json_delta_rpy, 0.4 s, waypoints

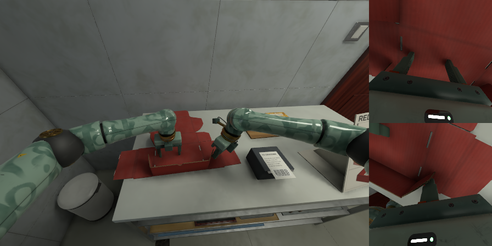R 485 -167 843, -3 28 -96, 61 -76 -24, 0. L 532 36 815, 0 0 -100, 7 -100 0, 79. Base. Head -4 41. Camera 175 -6 1315, 75 -6 -66, -8 -100 0

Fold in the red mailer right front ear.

{"right": {"position": {"x": 16.2, "y": 51.5, "z": -1.1}, "rotation": {"roll": 2.6, "pitch": -0.1, "yaw": 0.2}}, "left": {"position": {"x": 0.4, "y": 0.6, "z": -11.3}, "rotation": {"roll": 0.7, "pitch": 0.2, "yaw": 0.0}}, "base": {"forward": -0.1, "left": 0.0, "turn_left": 0.0}}
